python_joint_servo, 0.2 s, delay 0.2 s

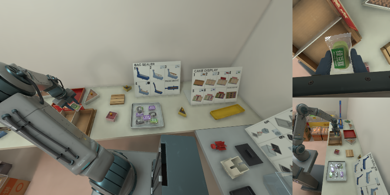R joints 18 32 -28 100 7 48 -25, 443 -362 160, -7 -15 -99, -38 -91 17, 37. Torso joints 530. Base. Head -86 46. Camera -71 70 723, 5 -70 -72, -100 -7 0
arm.servo_j([0.320, 0.565, -0.495, 1.740, 0.130, 0.841, -0.430])
arm.gripper.move(0.037)
torso.move(0.530)
base.move(0.000, 0.000, 0.000)
head.move(-1.498, 0.800)

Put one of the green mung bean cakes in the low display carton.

arm.servo_j([0.270, 0.709, -0.394, 1.458, 0.085, 0.917, -0.510])
arm.gripper.move(0.036)
